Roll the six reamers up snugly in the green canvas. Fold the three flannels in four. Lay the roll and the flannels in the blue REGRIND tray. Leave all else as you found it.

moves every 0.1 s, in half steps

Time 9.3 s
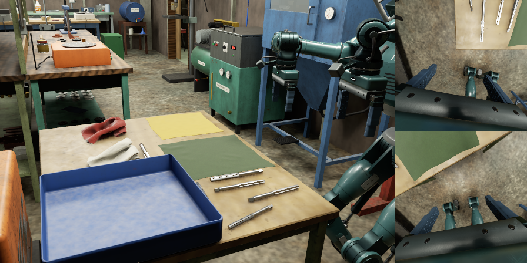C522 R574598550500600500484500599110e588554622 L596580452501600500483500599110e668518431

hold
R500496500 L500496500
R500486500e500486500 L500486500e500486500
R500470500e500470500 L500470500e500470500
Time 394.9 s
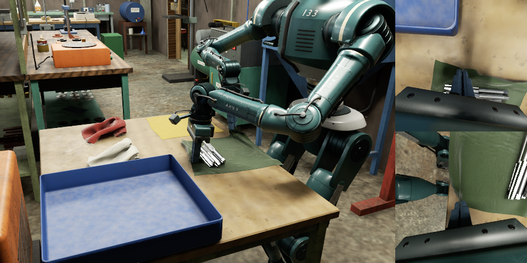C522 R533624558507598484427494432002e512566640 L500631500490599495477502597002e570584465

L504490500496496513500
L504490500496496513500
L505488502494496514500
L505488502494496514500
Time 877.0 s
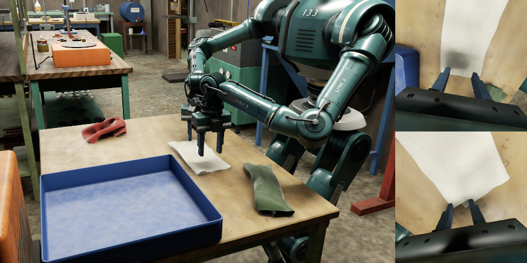C522 R500633551499600500400499500036e504563624 L512622497499600500592500539050e575586462

R500506500500500500500
hold
hold
R501506502500500500497
R503504501
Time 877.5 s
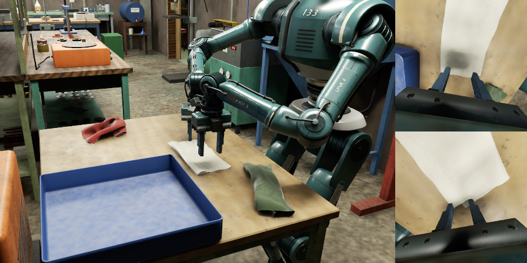C522 R500633551499600500400499500034e504563624 L512622497499600500592500539050e575586462

R503506501500500500497
R503506501
R504506500500500500497
hold
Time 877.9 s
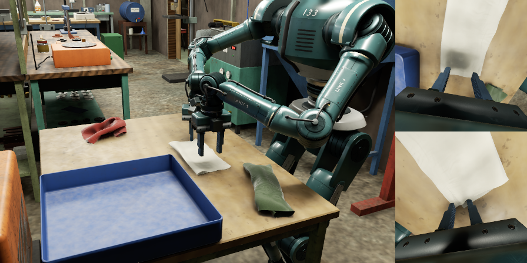C522 R501633551499600500400499500028e504563624 L512622497499600500592500539050e575586462

R505506502502500499497
R507506501
R505506502500500500497
R505506502
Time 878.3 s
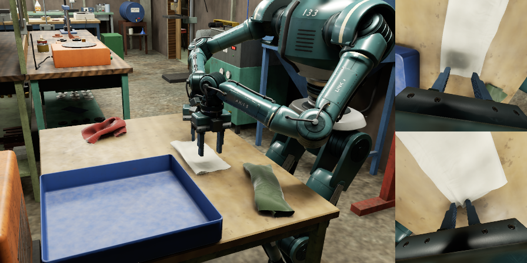C522 R501633551499600500400499500022e504563624 L512622497499600500592500539050e575586462

R505506502500500500497
R507506501
R505506502502500499497
R505506502
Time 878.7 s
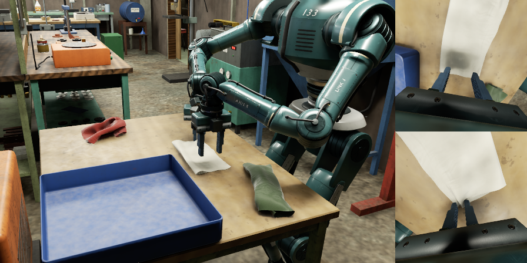C522 R502633551499600500400499500017e504563624 L512622497499600500592500539050e575586462

R503506501502500499497
hold
hold
R501506502500500500500
hold
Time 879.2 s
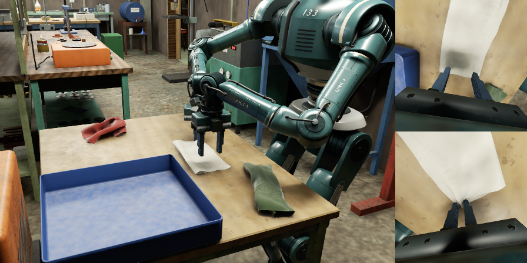C522 R503633551499600500400499500014e504563624 L512622497499600500592500539050e575586462

hold
R501498502
R501494502
R500482500500500500503
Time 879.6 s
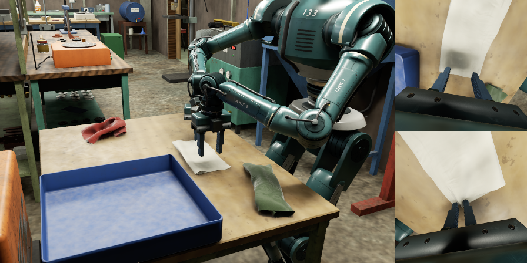C522 R503632551499600500400499500014e504563624 L512622497500600500592500539050e575586462

R500470500
R500472500500500500497
R500484500
R500494500
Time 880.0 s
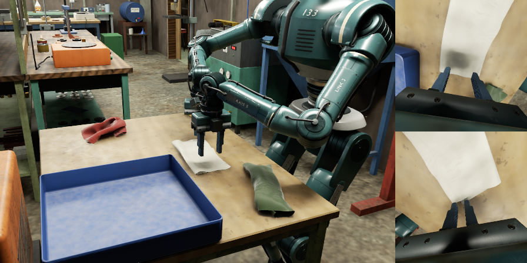C522 R503627551499600500400499500017e503561625 L512622497499600500592500539050e575586462

hold
hold
R500500500
hold
hold
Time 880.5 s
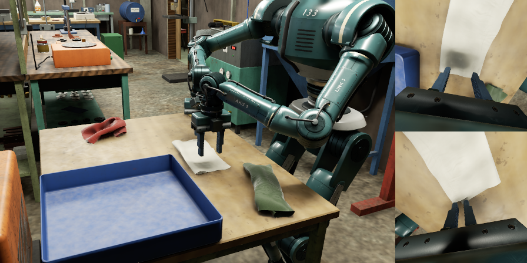C522 R503627551499600500400499500014e503561625 L512622497499600500592500539050e575586462

R498500496500500500536
R494500492 L500502500e496492491
R485498483500498500500 L500506500e496488487
R478498475500496500500 L499510498e499490489
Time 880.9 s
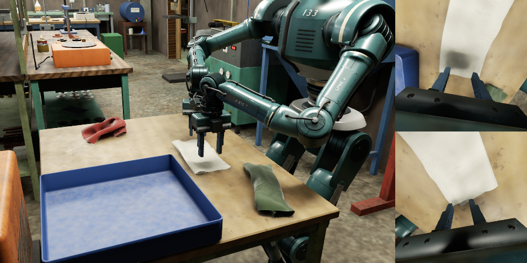C522 R501626548499600500400499499041e503561623 L512623497500600500592500539050e574585461

R473498469500494500500 L499512498e500496496
R471500465 L500512500
R472502467500496500500 L500514500
R477504471500496500500 L500518500
